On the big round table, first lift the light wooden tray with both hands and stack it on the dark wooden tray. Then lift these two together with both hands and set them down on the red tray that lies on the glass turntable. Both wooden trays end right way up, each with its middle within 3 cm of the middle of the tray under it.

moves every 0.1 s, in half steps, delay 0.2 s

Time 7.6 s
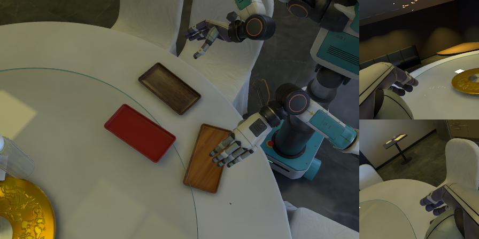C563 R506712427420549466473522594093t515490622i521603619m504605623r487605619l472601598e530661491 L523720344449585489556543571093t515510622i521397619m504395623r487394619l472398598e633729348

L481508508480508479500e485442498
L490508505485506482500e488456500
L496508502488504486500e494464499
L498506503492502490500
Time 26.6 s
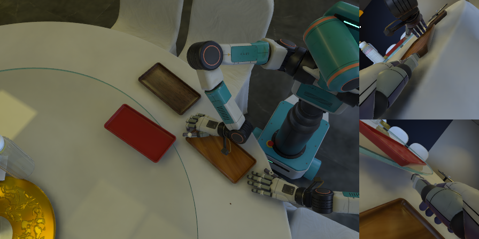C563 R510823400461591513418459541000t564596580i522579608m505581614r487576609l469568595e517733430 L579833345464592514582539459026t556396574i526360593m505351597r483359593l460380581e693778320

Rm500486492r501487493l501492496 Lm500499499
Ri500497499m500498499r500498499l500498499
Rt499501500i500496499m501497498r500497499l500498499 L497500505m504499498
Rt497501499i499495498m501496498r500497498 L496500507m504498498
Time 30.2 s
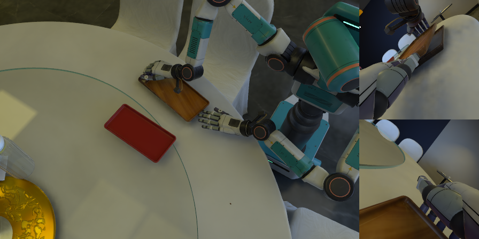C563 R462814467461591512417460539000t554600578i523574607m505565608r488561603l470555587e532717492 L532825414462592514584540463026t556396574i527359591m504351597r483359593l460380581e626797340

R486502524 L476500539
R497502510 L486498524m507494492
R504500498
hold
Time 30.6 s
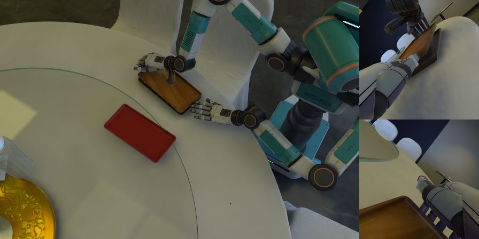C563 R456815475461591512417459539000t554600578i523573606m505565608r488561603l470554587e532717494 L526826422462592513584540464026t556396574i527359591m504351597r483359593l460380581e620798346

Lm508495494
L499496509m508496495
R507508488501496498500 L505504515497502498500
R505518484501492498500 L509512517497498498500
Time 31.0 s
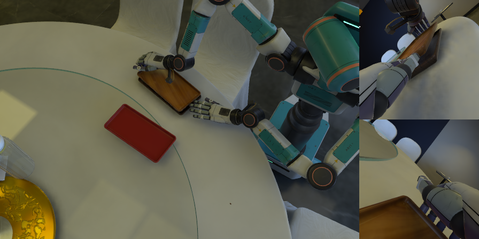C563 R456815476461591512418459539000t554600578i523573606m505565608r488561603l470554587e532717494 L526826422462592513584540464027t556396574i527359591m504350596r483359593l460380581e620798346

R505524487500494500500 L507516516
R508522491 L503516511
R505514496 L501512503
R500506500m500497498 L501502498
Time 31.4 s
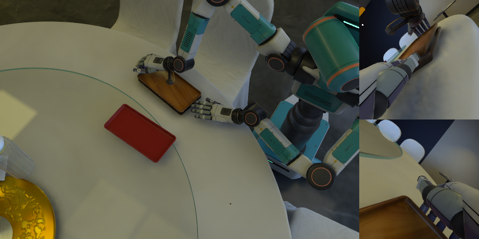C563 R456819475461591511416460536000t554600578i523573606m505565608r488561603l470554587e530720495 L527829424461591512585540466027t556396574i527359591m504350597r483359593l460380581e621803347

Rt503499500i500501500m500504502r500504502l500504503 L503498499
Rt507497501i500510503m500518507r499513506l498514508 L504496500m504498496
R500498500t509496502i501513504m500526508r499520508l497518509 L507498497m503498497
Rt507497501i501513503m500522505r499516505l498514505 L506498494m495502504
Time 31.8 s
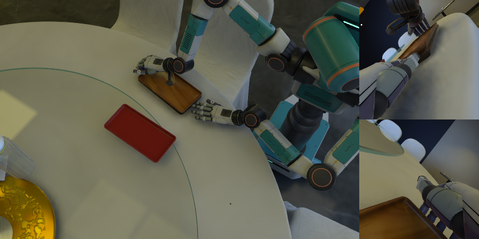C563 R455820475461591510416460536000t555600578i523573606m505567609r488562603l470556588e530721495 L528830423462592512585540465028t556396574i527359591m511347592r483359593l460380581e621802347

Rt504498501r499515503l499510502 Lm493504505
Ri500504500l499506501 L501498498
L501500498m497502502
hold
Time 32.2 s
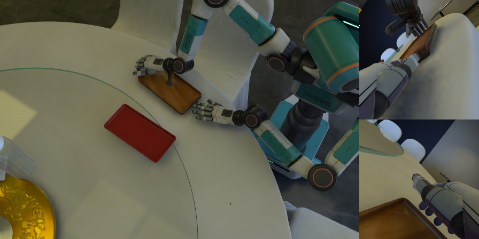C563 R455820475461591511416460536000t564596580i523588610m505592616r487584611l468574596e530721495 L529830423463592512585539464027t556396574i527359591m506349596r483359593l460380581e622801346

R502500501l500501500 L501500498
R503506502502502501500 L501508494500502500500
R507512500503504499500i500495499m500494500r500494499l501495499 L500518488500504500500
R511514493501504498500i499485497m500483497r501484497l502487498 L494520494500504500500
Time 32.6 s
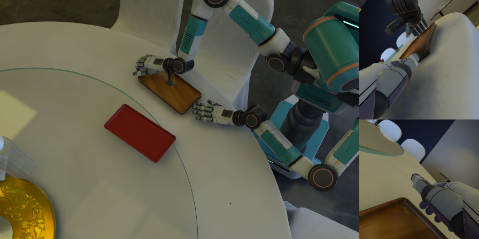C563 R455821475460591511416459537000t564596580i523589610m505592616r486587611l467576596e529721495 L529831422463592512585539464027t556396574i527359591m504350597r483359593l460380581e622801345

R514512488501504498500i499485497m500483497r501484496l502487497 L491516504e500516512
Ri499485496m500484495r501485495l502488496 L493508508500502500500e501522514
R507502497i500501500m500485493r501486494l502489495 L497502505e501518510
Rm500486492r501486493l500499500 Lm501499499
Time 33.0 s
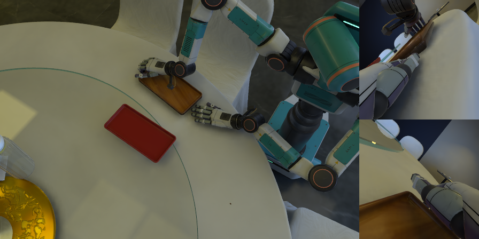C563 R457823474462591513417459539000t564596580i522575607m505574612r487569607l470562593e528723494 L527835421463592513584539462026t556396574i527359591m504351598r483359593l460380581e623804347

R504500498i500499500m500495497l500499499 L498498503
Ri500496499r500498499l500498499 Li501500500
Rt498501500i500495499m500497498r500497498l500498499 L497498505i501500500m502498498
Rt496502499i500495498m500496498l500497499 L494498506i501500500
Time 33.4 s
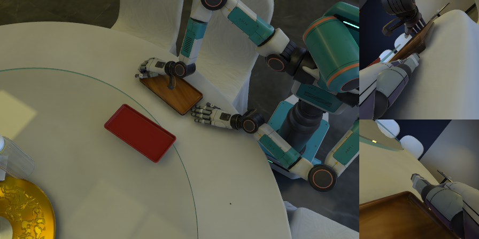C563 R457823474462591513417460538000t564596580i522575607m505566609r488561604l470559592e528723494 L527835421462592513584540462025t556396574i526360592m503352599r483359593l460380581e624806347

Rt496502499i500494498m500495497 L493498508i502499499
Rt496502499i500494497r500496497l501497498 L495498509m502497496
Rt495502499i500494497
Rm500495497 L495498509i503499498m503496495
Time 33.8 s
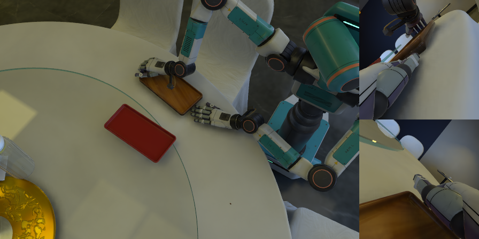C563 R457823474462592513417460538000t560598579i522573607m505566608r488561603l470558591e528723494 L527835422462591514583541463025t556396574i525360593m503353599r483359593l460380581e624806348

Rt497501499 Li503499497
Rt498501499r501496498 Lm503495495
Li504499497m503495494
hold
Rt499500500 Li504500498m503496494
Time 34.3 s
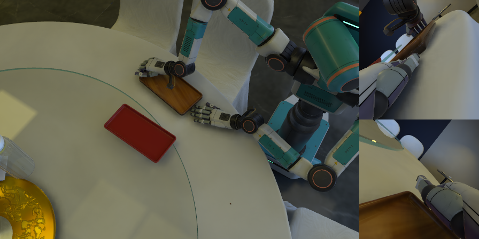C563 R457823474462592513417460538000t555600578i522573606m505565608r488561603l470558591e528723494 L526835422461591514583541463025t556396574i525360593m504352599r483359593l460380581e624807348

R508496491 L497494510i504501499
R508486491l500498499 L498484508i504500499m503495493
R508472486 L498472503m503493492
R500460472501498503500 L494458494497500498500i504498498m503492491
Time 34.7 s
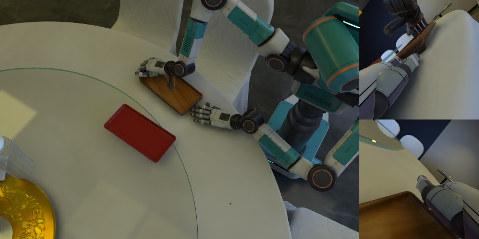C563 R457823474462592513417460538000t554600578i522573606m505565608r488561603l470557591e528723494 L526834422462591514584541463024t556396574i526362592m504353600r483359593l460380581e623806348

R492454455502494501500 L490450482497498498500i504499499m503492490
R481448438500494500500 L480444467497498498500m503493491
R475446422500494500500 L472442453497498498500i504499500
R468448413502494501500i500494498 L468444444497498498500
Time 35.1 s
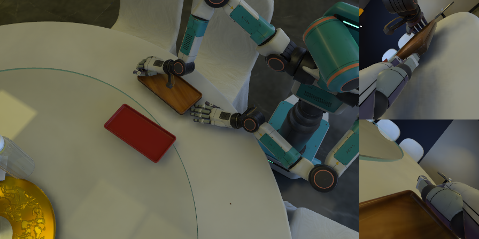C563 R455815469461591513416459536000t554600578i522573606m505565608r488561603l470557590e530718492 L525826417462591513585540465024t556396574i526362592m505353600r483359593l460380581e623800344

R466452409502494501500 L464448439497498498500e489418472
R465456407500494500500 L460454434497498498500m502492490e489404472
R464462404500494500500 L460458431497498498500i504499499m502492489e492418481
R465468402e471510443 L460464431497498498500
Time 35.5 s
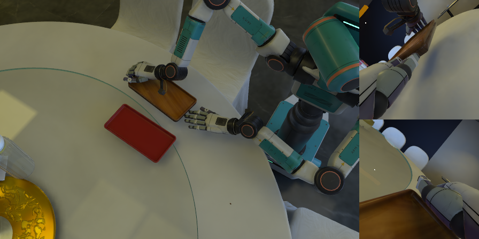C563 R446804451461591511415460533000t554600578i523573606m505565608r488561603l470557590e526719485 L518816403461592511586540468024t556396574i527362593m505353601r483359593l460380581e622786338

R464474401501494503500e473508432 L458470430497498498500m502491488
R462482400 L458480430497498498500i504499499
R463490403499494502500 L458490433497498498500m502491487
R467502410499494502500 L461502441497498498500m502490486
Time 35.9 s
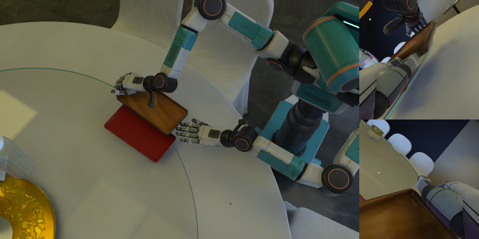C563 R437799434461591510414460531000t554600578i523573606m505565608r488561603l470557590e522721476 L511811388461592510587540471024t556396574i527362594m505353600r483359593l460380581e623779336

R475510422501494503500 L466508452496498500500
R485514440 L476512467m501490486
R492512455 L482510480i503499500m501490485
R500504472499498502500 L489504496497502498500m501490485
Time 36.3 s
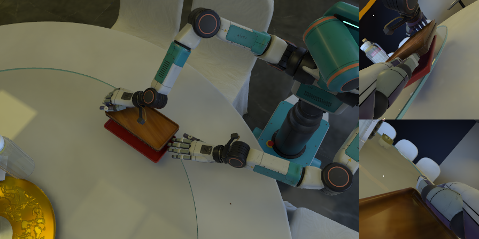C563 R428801416460591509413460528000t554600578i523573606m505565608r488561603l470557590e516727457 L503812371461592509588540474025t556396574i527361592m505351598r483359593l460380581e621778337

Li504499499
Li504500500
Li504501501
hold
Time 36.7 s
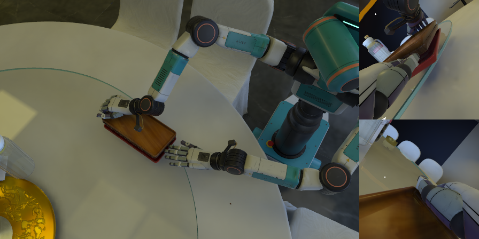C563 R426803412460591508413460528000t554600578i523573606m505565608r488561603l470557590e515728455 L502814368460591509588541475028t556396574i527358590m504348595r483359593l460380581e621779337

R507498488502496501500 L497500517497500498500m501494489
R507506485502492501500 L501508522497498498500m501494490e491488504
R507514485 L503514523496498495500i504502502
R509518489502496501500 L500516519i504502502m502494492
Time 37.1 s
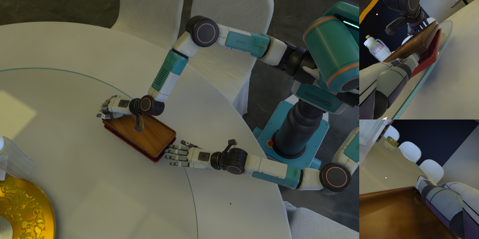C563 R426804412460591507412460526000t554600578i523573606m505565608r488561603l470557590e515728455 L502815369459591508588541477028t556396574i527358590m504349594r483359593l460380581e621779337

R507510492 L500514512
R503504499 L502504504i505502503m502494492
R502498501t501500500i500497499m500499499r499500500l500501500 L503498499
Rt505498501i500507502m500510505r499512506l499505503 L504496498497502498500i499501501m502496493
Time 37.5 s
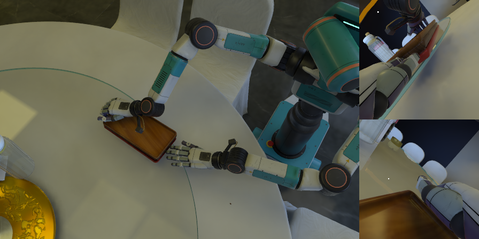C563 R426807411460592507412460524000t554600578i523571606m505564607r488559602l470556590e514730455 L503818370460591508589541477028t556396574i528358590m504348594r483359593l460380581e622780337

Rt507497502i500512505m500518508r499519508l498513505 L507496497i496500500
R499496502t507497502i501513504m500524507r499524507l497518505 L509496496i496499499m501497495
Rt506497501i501512502m500519504 Lm500501501
R499498502m500512501r499510501l499508501 Lm499505508
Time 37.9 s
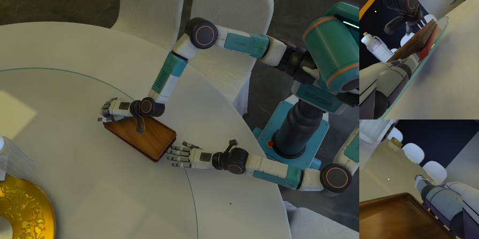C563 R426807412460591507412459524000t561597579i523581610m505581614r487577610l468569595e514730455 L504818369461592507589539476030t556396574i527360592m506343587r483359593l460380581e622779336

Rt502499500 Lm499506509
Rr500501500 Lm499504506
hold
hold
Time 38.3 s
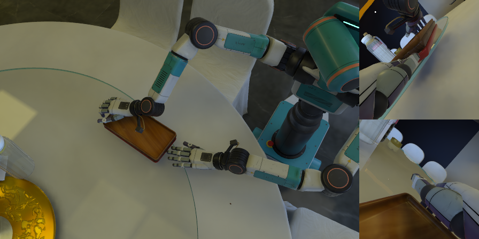C563 R425807412460591507412459524000t564595580i524589610m505592616r486587611l467576596e514730455 L504818369461592507589539476027t556396574i527359592m505349595r483359593l460380581e623779336

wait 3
R501478503 L511496497
R504456505 L522490495
R509434512 L534480490
R514424523 L544474489
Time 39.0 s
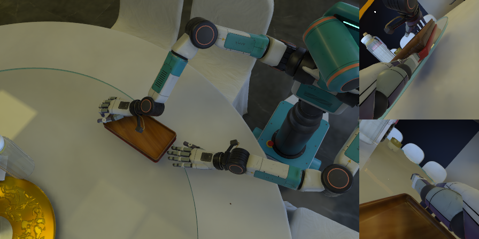C563 R425804412460591507412459524000t564595580i524589610m505593615r486587611l467577596e515728456 L506818368461592507589539476027t556396574i527359592m504350597r483359593l460380581e625779334

R524424538 L551464489e545476468
R533432550 L555454486
R538444558 L555448486
R538458558 L549450488
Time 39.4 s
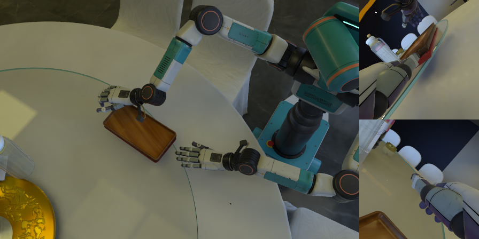C563 R430788418459591507412459524000t564595580i524589610m505593615r486587611l467577596e521719468 L516811366461592506589539476027t556396574i527359592m504350597r483359593l460380581e634775328

R530470548 L538460490
R521480536 L526472495
R510490518 L511486497
R504496505 L503494499
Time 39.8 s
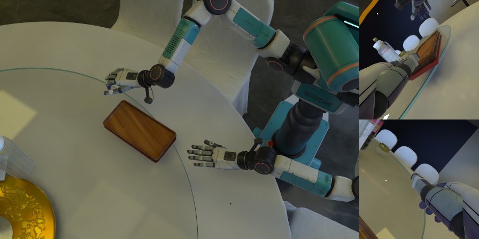C563 R437780430459591507412459524000t564595580i524589610m505593615r486587611l467577596e527714480 L525802363461592506589539476027t556396574i527359592m504350597r483359593l460380581e642770323

hold
hold
hold
hold
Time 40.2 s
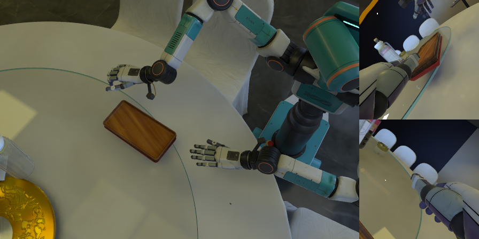C563 R438779431460591507412459524000t564595580i524589610m505593615r486587611l467577596e528714481 L526801363461592507589539476027t556396574i527359592m504350597r483359593l460380581e642770323

hold
hold
hold
hold
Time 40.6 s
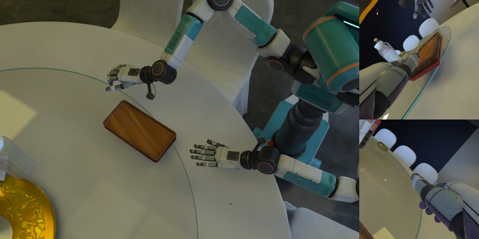C563 R438779431460591507412459524000t564595580i524589610m505593615r486587611l467577596e528714481 L526801363461592507589539476027t556396574i527359592m504350597r483359593l460380581e642770323

hold
hold
hold
hold
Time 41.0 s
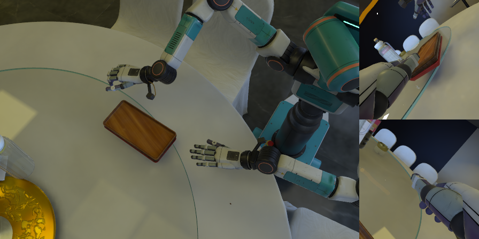C563 R438779431460591507412459524000t564595580i524589610m505593615r486587611l467577596e528714481 L526801363461592507589539476027t556396574i527359592m504350597r483359593l460380581e642770323

done
